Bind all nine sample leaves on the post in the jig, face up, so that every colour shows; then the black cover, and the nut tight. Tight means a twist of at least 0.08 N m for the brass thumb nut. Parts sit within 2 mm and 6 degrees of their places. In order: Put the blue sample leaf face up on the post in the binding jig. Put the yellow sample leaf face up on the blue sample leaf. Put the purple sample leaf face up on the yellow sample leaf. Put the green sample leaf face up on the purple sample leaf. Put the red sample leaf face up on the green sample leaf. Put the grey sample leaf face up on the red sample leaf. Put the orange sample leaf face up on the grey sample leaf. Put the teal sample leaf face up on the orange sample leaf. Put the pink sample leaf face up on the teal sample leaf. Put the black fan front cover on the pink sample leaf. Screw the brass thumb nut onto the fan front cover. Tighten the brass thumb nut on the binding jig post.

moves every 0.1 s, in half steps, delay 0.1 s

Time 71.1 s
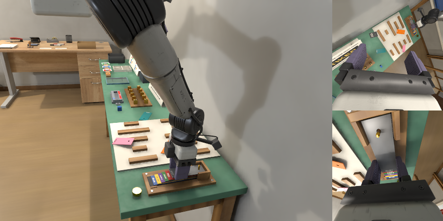C525 R516606382495600499530500405042e484494347 L494518509546574450456470415094e441527594

R500500500
hold
hold
hold
R499482503498506501460
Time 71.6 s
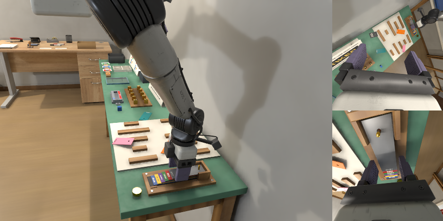C525 R516606382495600498530500404052e484495347 L494518509546574450456470415094e441527594

R498466508496514500460
R496464521488536500460e505482497
R490474534481556500500
R490480546477566500460
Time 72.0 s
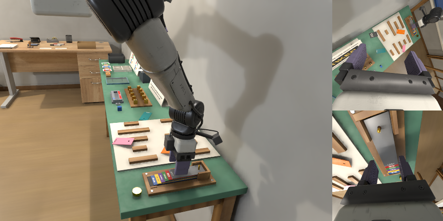C525 R515601384495600494512494401043e485492347 L494519509546574450456470415094e441527594

R487486545476570498461
R489488544475570494500
R488490542473570490500
R489490544474570488500
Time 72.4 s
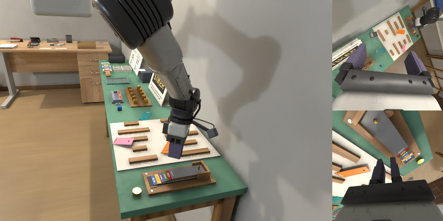C525 R513597394491598480464478409007e489497352 L494519509546574450456470415094e441527594

R489492544474568488500
R489492544472568484500
R489494544473566482500
R489494544471566480500
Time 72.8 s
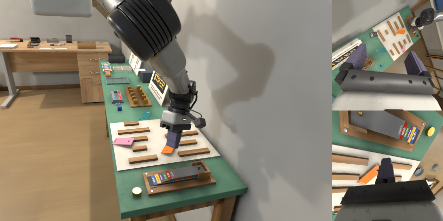C525 R510596403488593466424469443000e493504358 L494518509546574450456470415094e441527594

R488494542470564478500
R489496544470564474500
R489496544469562472500e520536549
R489496544471560471500
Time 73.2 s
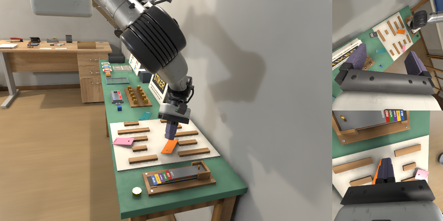C525 R508595412485587454403478489000e496512368 L494519509546574450456470415094e441527594

R492496540472556473500
R491500531477544477500
R495500522482530483500
R497500511492514491500
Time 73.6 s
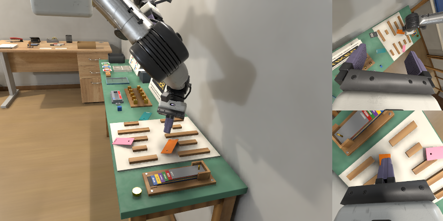C525 R506594420482580443404498529000e498518376 L494519510546574450456470415094e441527594

R499500503498504497500
hold
R499500498500500500500
R500502500
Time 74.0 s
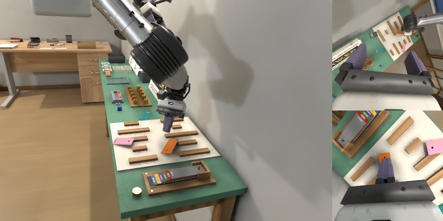C525 R506594420482580443405500531000e498519376 L494518509546574450456470415094e441527594

R500516500
R500534500
R498548501
R498550501
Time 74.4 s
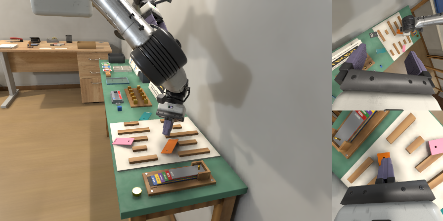C525 R506600420482580443405500531000e497521378 L494519509546574450456470415094e441527594

R500542500
R501530502
R501518502
R500510500
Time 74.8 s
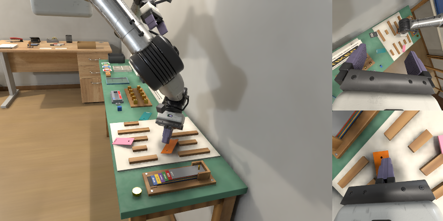C525 R506607420482580443405500530000e496525381 L494518510546574450456470415094e441527594

R500506500
R499504498
R496506500
R492508498
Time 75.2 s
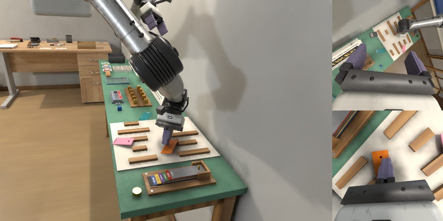C525 R506608420482580443405500530000e496525381 L494518509546574450456470415094e441527594

R487508498
R484506496
R486504497
R496496498500500500540
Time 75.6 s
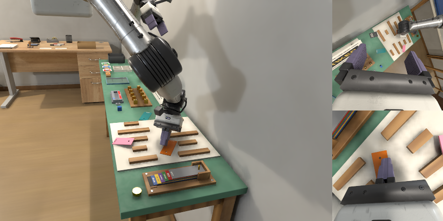C525 R504608420482580443405500530000e495525381 L494519509546574450456470415094e441527594

R500486500500500500540
R502474499500500500540
R511472498500500500540
R517474497500500500540
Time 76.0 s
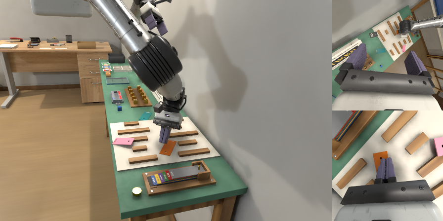C525 R504604420482580443405500530010e496524379 L494519509546574450456470415094e441527595

R519478496500500500540
R516480495498500501533
R510488497
R504494500
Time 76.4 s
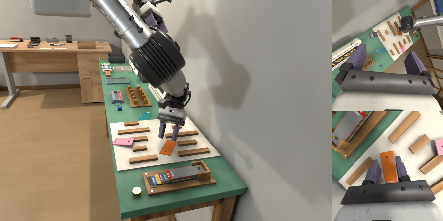C525 R508600419482580443405500530046e497521378 L494518509546574450456470415094e441527594

R500500500
hold
hold
hold
R501518502501498502500
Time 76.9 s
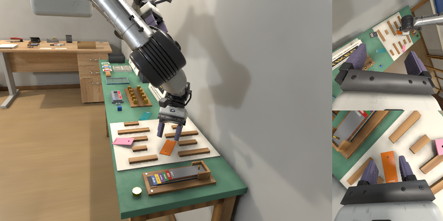C525 R508600419482580442405500530052e497521378 L494518509546574450456470415094e441527594

R504536502503494501500
R502542503
R501532502
R502520499
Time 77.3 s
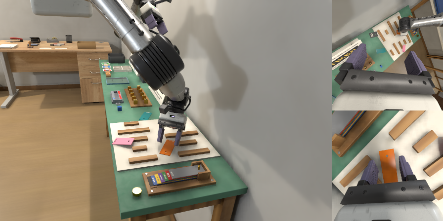C525 R508607419483580443404499528052e497524381 L494519510546574450456470415094e441527594

R502512499e504500507
R500506500
R500502500
R500502500
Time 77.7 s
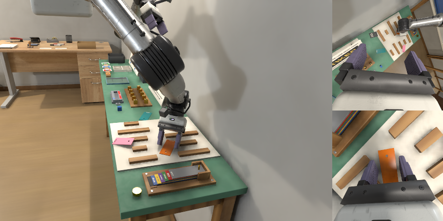C525 R508609419483580443404500528052e497524382 L494519509546574450456470415094e441527594

R500502500500500500480
R500504500
hold
hold
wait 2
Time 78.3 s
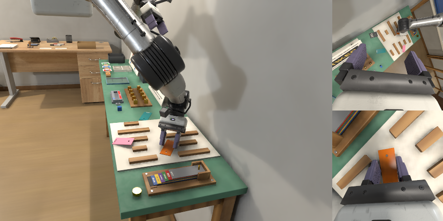C525 R509609419483580443404500528039e497524382 L494518509546574450456470415094e441527594

hold
R496504500500500500490
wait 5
R497488499
R499470498500496500500
R508458486498480501500
R517460474498458501500
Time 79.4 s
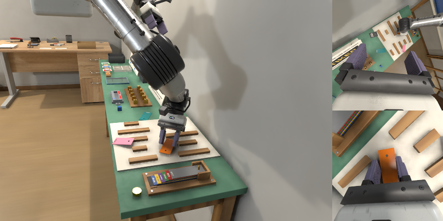C525 R509604418486580442403500522039e498522379 L494518510546574450456470415094e441527595

R521470462500440500500
R524482458500432500500
R526488454500428500500
R528490457500426500500
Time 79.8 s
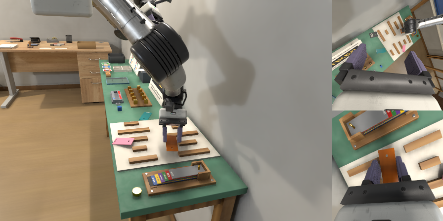C525 R513600411510580441401500483039e498514371 L494518509546574450456470415094e441527594

R526492458501426502500
R525494459501426502500e489454455
R525494459500426500500
R526494461500426500500
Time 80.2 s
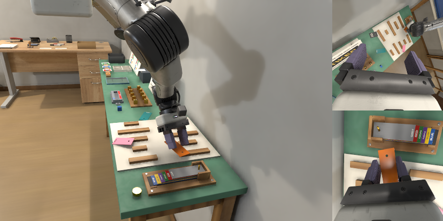C525 R518598402538581454424499435039e495505362 L494518510546574450456470415094e441527594

R523496460501426502500
R521498462503426501500
R519498463503426501500
R520500464503426501500
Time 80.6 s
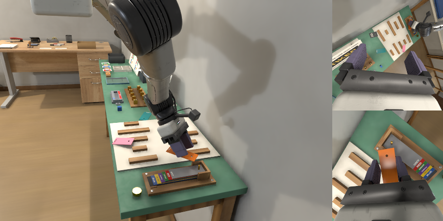C525 R523597394555581480468499405039e489496351 L494518509546574450456470415094e441527594

R520500464502428499500
R517500466502432499500
R511500472501446502500
R506500480501462502500
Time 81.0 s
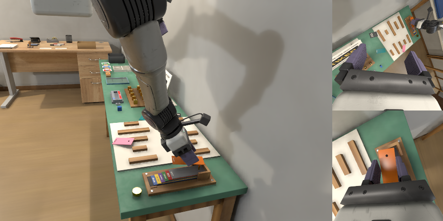C525 R527597387558581510517500401039e483489345 L494518509546574450456470415094e441527594

R505500490
R502502496500494500500
hold
hold
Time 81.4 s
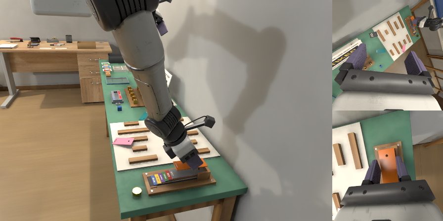C525 R528598385555582517530500404039e482488344 L494518510546574450456470415094e441527594

R498504501
R497510499
R497512499500498500500
R499512498
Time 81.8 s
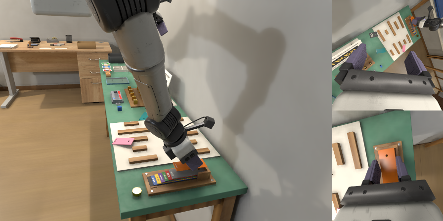C525 R527599385555582517530500405039e482489345 L494518510546574450456470415094e441527594

R501508497
R501506497
R497504499
R498504504
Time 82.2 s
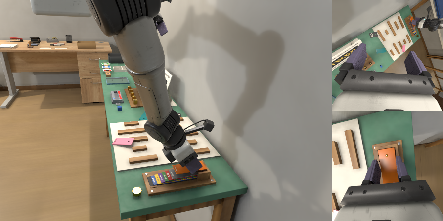C525 R527601385555582518530500405039e482490345 L494518509546574450456470415094e441527594

R501502502
R504502500
R502500499
R497500499
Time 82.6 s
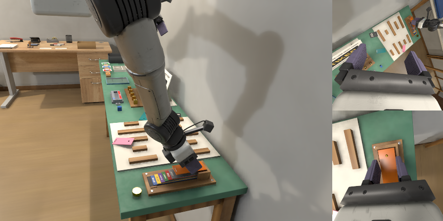C525 R528601385555582518530500405039e483491345 L494518509546574450456470415094e441527594

R498502501e507498503
R501504502
R504510502
R500516500498500501515
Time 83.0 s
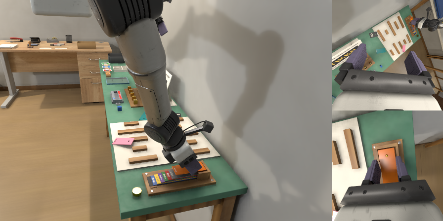C525 R528602385555582518530500405039e484491346 L494518509546574450456470415094e441527594

R497514499500500500513
hold
hold
hold
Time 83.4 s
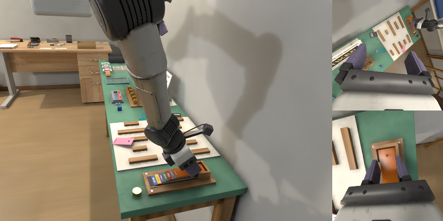C525 R527604385555582518530500405049e484492347 L494518509546574450456470415094e441527594

hold
hold
hold
R498482508502504503500
R492468521504512507500
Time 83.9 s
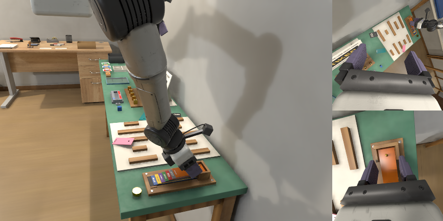C525 R527604385555582517530500405052e484491346 L494519509546574450456470415094e441527594

R480468552513526513500
R465480582520540521500
R458488605524548525500
R457492607524552525500
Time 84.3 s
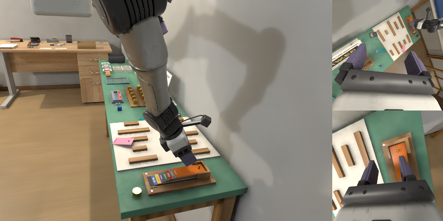C525 R522598398549586515508512401052e487491348 L494519509546574450456470415094e441527594

R456496606522554524500e538532540
R455496604520554525500e541538548
R456496606517554525500
R455498604517556525500
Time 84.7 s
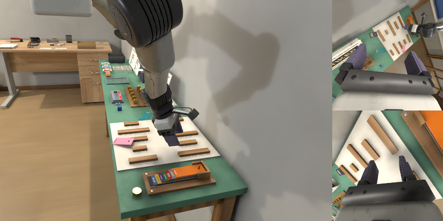C525 R513597420538592512467525409052e494499357 L494519510546574450456470415094e441527594

R455500607516558523500
R456502606513558522500
R456502606511556522500e525562576
R455502604511556522500e520562579
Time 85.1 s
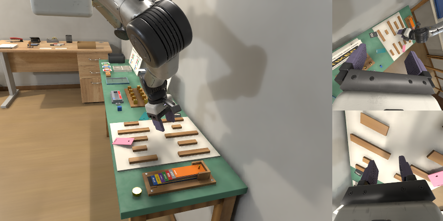C525 R503597444525596507426524437052e500511371 L494519509546574450456470415094e441527594

R456504606508558521500e513564583
R455506604505560520500e503568587
R456508606504560519500e496566591
R455508604504560519500
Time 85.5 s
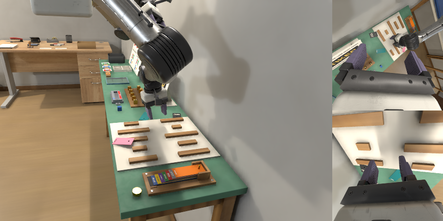C525 R494597463515599504406516470052e501525388 L494518509546574450456470415094e441527594

R456508601501558518500
R458508598499556517500
R468506578498544513500
R476504554499530510500
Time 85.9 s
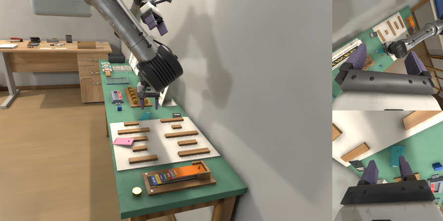C525 R486599484503600500401503510052e496536406 L494519510546574450456470415094e441527594

R489504525500516504500
hold
R500500500
hold
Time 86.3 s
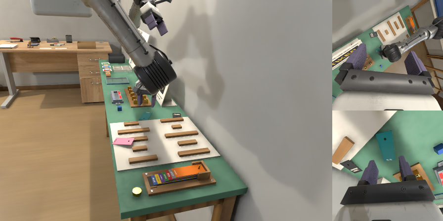C525 R484600489501600500402501521052e495538409 L494518509546574450456470415094e441527594

R500502500
R500518500
R500534500
R497544499
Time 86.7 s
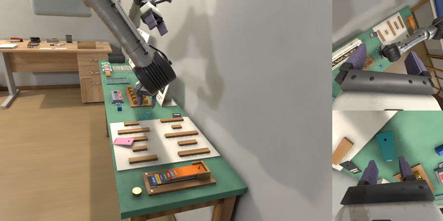C525 R483604489501600500402501520052e494539410 L494519509546574450456470415094e441527594

R498546501
R500540500501498502500
R500530500
R501518497500500500500
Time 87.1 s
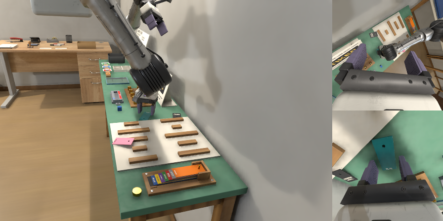C525 R483612489500600500402500520052e491541411 L494518509546574450456470415094e441527594

R500510500e503498505
R500506500
R501504502
hold
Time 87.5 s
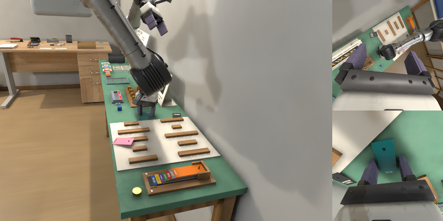C525 R483613489500600500402500520052e492541412 L494518509546574450456470415094e441527594

hold
R500500500500500500480
hold
hold
hold
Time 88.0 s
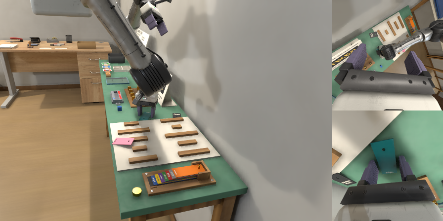C525 R483613489500600500402500520052e491541412 L494519509546574450456470415094e441527594

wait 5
R500500500500500500490
hold
hold
hold
hold
R500484500
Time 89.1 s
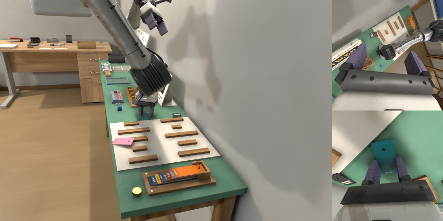C525 R483613489500600500402500520039e491541412 L494518509546574450456470415094e441527594

R502466496500498500500
R510458478500488500500
R518462452500474500500
R529470424498458501500
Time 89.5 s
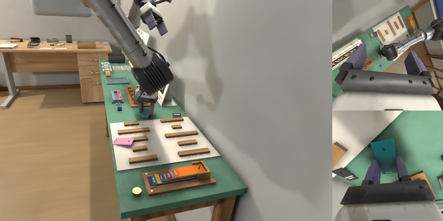C525 R484607486500600500401500514039e495537406 L494518510546574450456470415094e441527595

R536480408498448501500
R539486402500444500500
R538488397501442502500
R538490397501442502500
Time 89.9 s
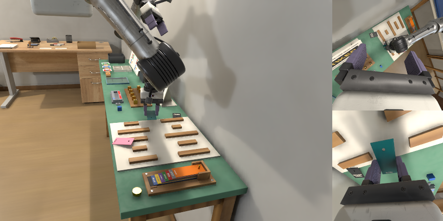C525 R492602465500600500404500472039e500525389 L494518509546574450456470415094e441527595

R540490396500442500500e513430425
R538492397500442500500
R538492397498442501500
R538494397498442501500
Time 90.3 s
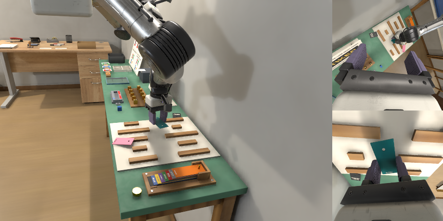C525 R500601446499600501420500440039e502511374 L494518510546574450456470415094e440527595

R540494399500442500500
R540496396500442500500
R540498396500442500500
R540500396500442500500
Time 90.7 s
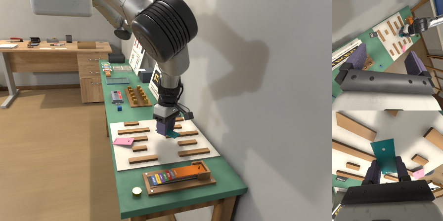C525 R508600425499600500451499413039e499500361 L494518509546574450456470415094e440527595

R540502399501440502500
R540502399501440502500
R538502397500442500500
R537502398500444500500e484466474
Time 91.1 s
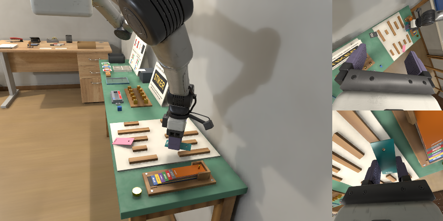C525 R517600401498600500496500400039e494491354 L494518510546574450456470415094e440527595

R536504406500446500500e489472481
R531502428500456500500e493482488
R520502448500468500500e496490493
R510502473500484500500
